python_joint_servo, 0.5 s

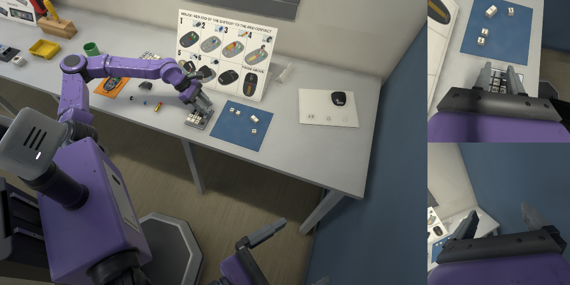R joints 0 77 -118 136 48 87 6, 411 -365 442, 100 3 -7, 3 -100 6, 94. L joints 118 80 59 113 95 54 -39, 530 270 62, 42 -50 -75, -77 -64 0, 34. Torso joints 613. Camera 281 -379 915, 19 49 -85, 88 -47 -6
right.servo_j([0.002, 1.341, -2.060, 2.370, 0.831, 1.520, 0.107])
right.gripper.move(0.094)
left.servo_j([2.054, 1.391, 1.024, 1.978, 1.656, 0.936, -0.686])
left.gripper.move(0.034)
torso.move(0.613)

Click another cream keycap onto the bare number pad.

right.servo_j([0.002, 1.339, -2.060, 2.370, 0.831, 1.520, 0.106])
left.servo_j([2.034, 1.050, 1.043, 1.916, 1.150, 0.860, 0.353])
left.gripper.move(0.041)
